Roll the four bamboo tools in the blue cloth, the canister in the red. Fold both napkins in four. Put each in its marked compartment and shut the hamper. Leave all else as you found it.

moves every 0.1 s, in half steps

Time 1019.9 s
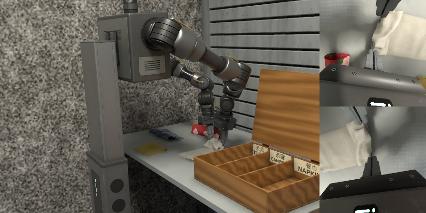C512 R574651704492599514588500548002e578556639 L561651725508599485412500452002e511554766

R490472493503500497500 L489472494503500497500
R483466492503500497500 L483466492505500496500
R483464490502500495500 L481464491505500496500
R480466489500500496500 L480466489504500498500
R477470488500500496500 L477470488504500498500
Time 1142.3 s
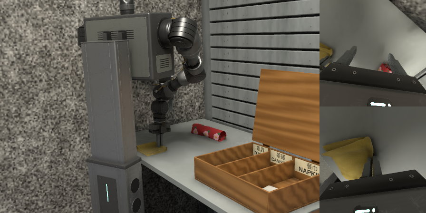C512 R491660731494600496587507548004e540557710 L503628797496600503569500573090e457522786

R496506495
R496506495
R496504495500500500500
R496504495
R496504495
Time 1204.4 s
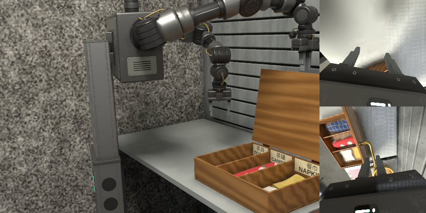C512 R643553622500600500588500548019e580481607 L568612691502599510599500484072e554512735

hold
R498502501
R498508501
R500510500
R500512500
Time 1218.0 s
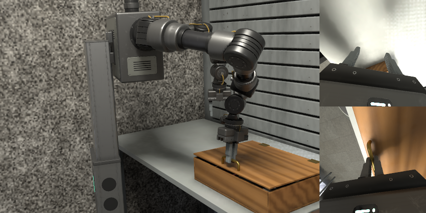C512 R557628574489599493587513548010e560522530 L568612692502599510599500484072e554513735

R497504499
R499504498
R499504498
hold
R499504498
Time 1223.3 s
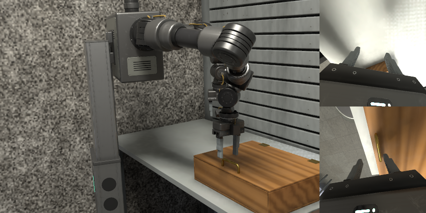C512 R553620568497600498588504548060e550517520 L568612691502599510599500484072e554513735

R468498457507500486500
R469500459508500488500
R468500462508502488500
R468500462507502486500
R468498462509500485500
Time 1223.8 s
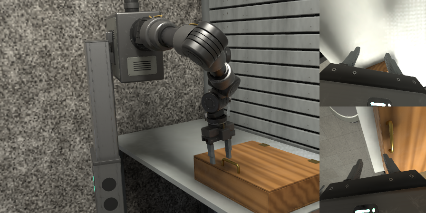C512 R544620558509600504588490547060e527515506 L568612692502599510599500484072e554513735

R470498461509500485500
R472498462508500488500
R475498469506500489500
R483498477503500492500
R489498485502500495500
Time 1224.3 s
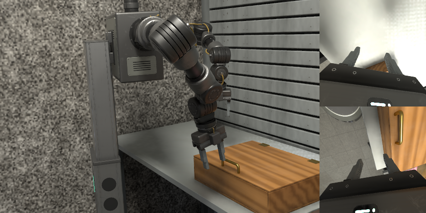C512 R539619550518598509586480547060e505510499 L568612691502599510599500484072e554513735

R494500492
hold
R500500500
hold
hold
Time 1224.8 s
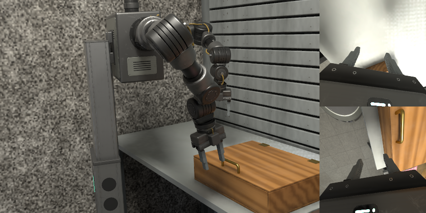C512 R538619549519598510586479546060e503509499 L568612691502599510599500484072e554513735

hold
hold
hold
hold
hold
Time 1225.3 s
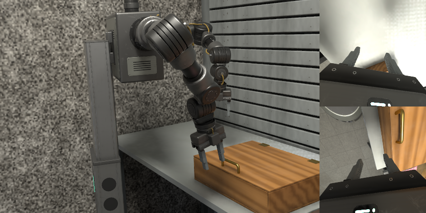C512 R538619549519598510586479546060e503509499 L568612691502599510599500484072e554513735

done
